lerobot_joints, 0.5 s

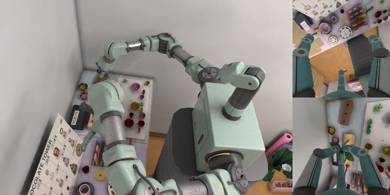R joints 64 62 -64 93 91 -101 -86, 555 -472 236, 29 -20 -94, -78 52 -35, 12, tips 0 -13 147, 12 7 147, -13 7 146. L joints 123 26 -94 96 -100 120 -60, 446 99 519, 0 0 -100, 0 -100 0, 142, tips 0 82 147, 71 -41 147, -71 -41 147. Torso joints 498. Base. Camera 381 515 1291, -6 -62 -78, -99 -4 11
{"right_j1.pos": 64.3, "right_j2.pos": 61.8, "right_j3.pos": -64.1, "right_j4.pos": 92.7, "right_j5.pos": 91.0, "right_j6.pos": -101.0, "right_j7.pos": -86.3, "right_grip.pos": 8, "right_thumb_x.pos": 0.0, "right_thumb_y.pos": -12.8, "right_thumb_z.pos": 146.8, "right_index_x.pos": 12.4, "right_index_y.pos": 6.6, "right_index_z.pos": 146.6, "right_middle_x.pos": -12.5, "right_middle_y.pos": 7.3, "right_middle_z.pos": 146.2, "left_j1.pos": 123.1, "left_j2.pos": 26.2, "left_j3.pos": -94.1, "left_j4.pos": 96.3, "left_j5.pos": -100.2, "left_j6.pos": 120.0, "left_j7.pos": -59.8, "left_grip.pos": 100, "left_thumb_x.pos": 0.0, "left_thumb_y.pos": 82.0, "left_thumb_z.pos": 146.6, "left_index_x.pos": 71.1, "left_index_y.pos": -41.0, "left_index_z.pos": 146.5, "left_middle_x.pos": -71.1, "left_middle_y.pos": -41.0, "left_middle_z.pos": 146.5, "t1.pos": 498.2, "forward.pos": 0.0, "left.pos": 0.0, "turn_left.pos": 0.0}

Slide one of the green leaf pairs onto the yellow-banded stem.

{"right_j1.pos": 65.0, "right_j2.pos": 60.7, "right_j3.pos": -63.4, "right_j4.pos": 90.6, "right_j5.pos": 91.0, "right_j6.pos": -100.5, "right_j7.pos": -90.2, "right_grip.pos": 0, "right_thumb_x.pos": 0.0, "right_thumb_y.pos": -10.5, "right_thumb_z.pos": 145.3, "right_index_x.pos": 8.9, "right_index_y.pos": 4.0, "right_index_z.pos": 144.6, "right_middle_x.pos": -9.2, "right_middle_y.pos": 4.7, "right_middle_z.pos": 144.2, "left_j1.pos": 123.1, "left_j2.pos": 26.2, "left_j3.pos": -94.1, "left_j4.pos": 96.4, "left_j5.pos": -100.2, "left_j6.pos": 120.0, "left_j7.pos": -59.7, "left_grip.pos": 100, "left_thumb_x.pos": 0.0, "left_thumb_y.pos": 82.0, "left_thumb_z.pos": 146.6, "left_index_x.pos": 71.1, "left_index_y.pos": -41.0, "left_index_z.pos": 146.5, "left_middle_x.pos": -71.1, "left_middle_y.pos": -41.0, "left_middle_z.pos": 146.5, "t1.pos": 498.2, "forward.pos": 0.0, "left.pos": 0.1, "turn_left.pos": 0.0}
